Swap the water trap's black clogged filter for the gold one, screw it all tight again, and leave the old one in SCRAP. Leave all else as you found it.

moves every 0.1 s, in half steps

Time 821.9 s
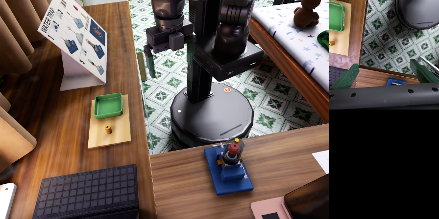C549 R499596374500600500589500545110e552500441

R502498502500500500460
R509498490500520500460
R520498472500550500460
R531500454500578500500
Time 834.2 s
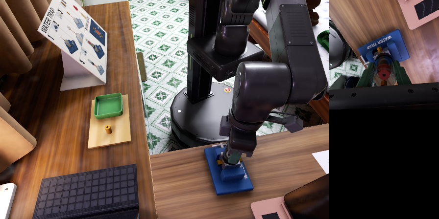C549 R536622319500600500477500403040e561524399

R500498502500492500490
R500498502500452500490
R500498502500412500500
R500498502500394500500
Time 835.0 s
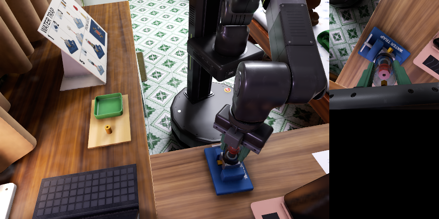C549 R536622319500600500581500441040e561524399

R502498502500390500500
R502498502500390500500
R502498502502390500500
R502498502502388500500
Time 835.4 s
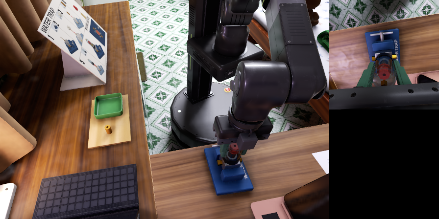C549 R536622319500600500598500520040e561524399

R502498502502388500500
R502498502502390500500
R502498502500390500500
R502498502500388500500
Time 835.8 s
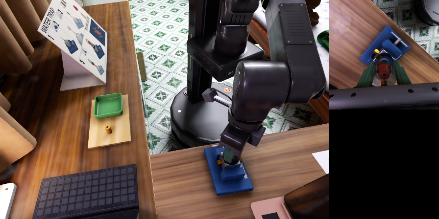C549 R536622319500600500551500586040e561524400

R502498502502388500500
R502498502500390500500
R503498504500390500500
R503498504500390500500
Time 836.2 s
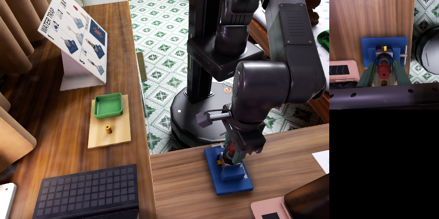C549 R536622319500600500471500596040e561524399

R503498504500390500500
R503498504500388500500
R503498504500396500500
R503498504500436500500
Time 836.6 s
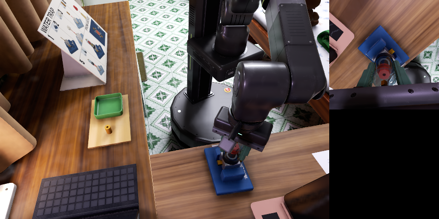C549 R536622319500600500415500552040e561524399

R503498504500476500500
hold
hold
R503498504500502500512
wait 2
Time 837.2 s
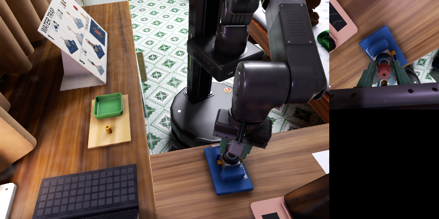C549 R536622319500600500406500534040e561524399

hold
hold
hold
R500498502500508500500
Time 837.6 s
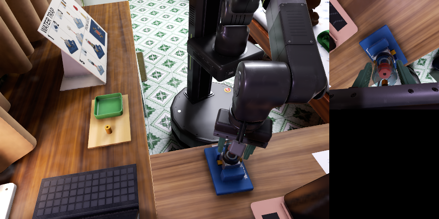C549 R536622319500600500406500535052e561524399

R500498502500546500500
R500498502500588500500
R500498502500608500500
R501498504500610502500
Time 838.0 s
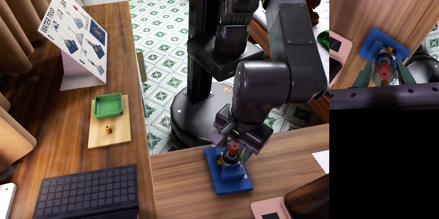C549 R536622319500600500430500572052e561524399

R501498504500610502500
R500498502500610500500
R500498502500612500500
R500498502500612500500
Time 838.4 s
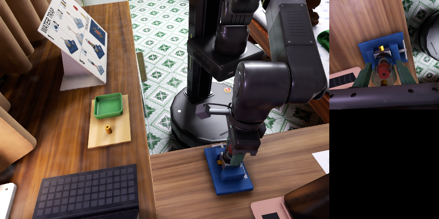C549 R536622319500600500517500599052e561524399

R502498502500610500500
R500498502500610500500
R500498502500610500500
R500498502500610500500
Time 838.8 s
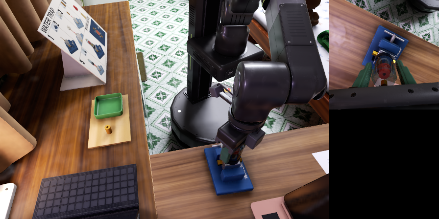C549 R536622319500600500584500554052e561524399

R501498504500610500500
R501498504500610502500
R500498502500612502500
R502498502500612500500
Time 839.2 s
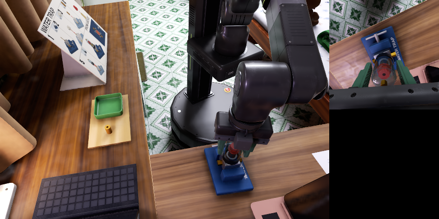C549 R536622319500600501596501474052e561524399

R502498502500610500500
R500496502498610500500
R500498502498610500500
R501498504500610500500
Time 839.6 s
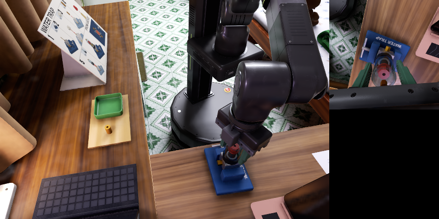C549 R536622319500600500546500411052e561524399

R500498502500610500500
R500498502500604500500
R500498502500566500500
hold
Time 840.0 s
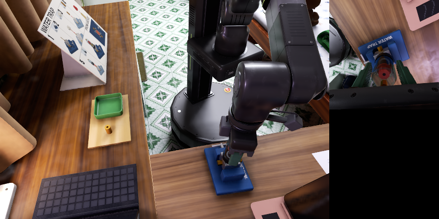C549 R536622319500600501481501402052e561524399

hold
R503498504498500500460
R503498504498500500460
R500498502500500500460
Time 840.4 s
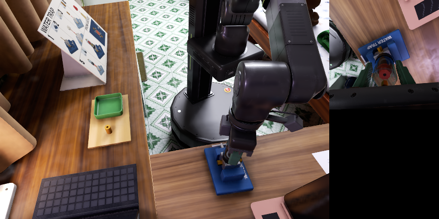C549 R536622319500600500476500403050e561524400

R500498502502500500460
R501498504500492500500
R501498504500452500500
R500498502500412500500
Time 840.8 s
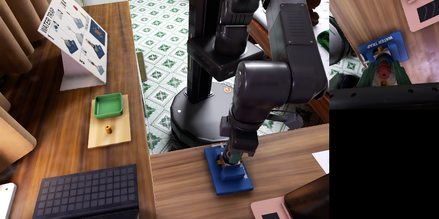C549 R536622319500600500491500400040e561524399

R500498502500394500500
R500498502500390500500
R500498502500388500500
R500498502500388500500
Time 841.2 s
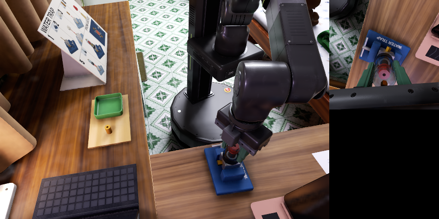C549 R536622319500600500567500426040e561524399

R500498502500390500500
R500498502500390500500
R500498502500390500500
R502498502500390500500
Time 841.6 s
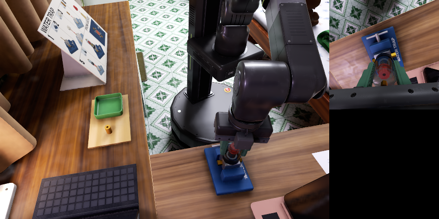C549 R536622319500600500600500499040e561524400

R502498502500388500500
R502498502500388500500
R502498502500390500500
R502498502500390500500
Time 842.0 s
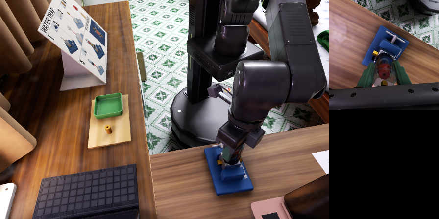C549 R536622319500600500568500573040e561524400

R502498502500388500500
R502498502500388500500
R502498502500390500500
R504498501500390500500
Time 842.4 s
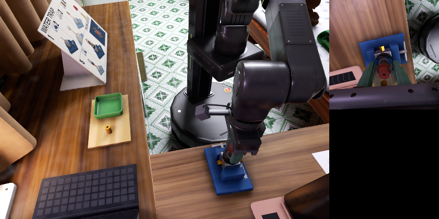C549 R535622319500600500491500600040e561524399

R505498503500388500500
R505498503500388500500
R503498504500390500500
R503498504500398500500
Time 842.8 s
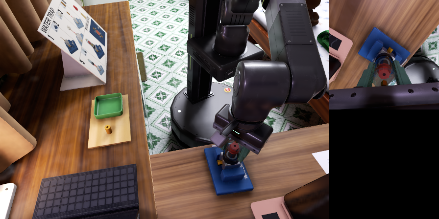C549 R536622319500600500420500560040e561524399

R503498504500436500500
R503498504500476500500
hold
hold
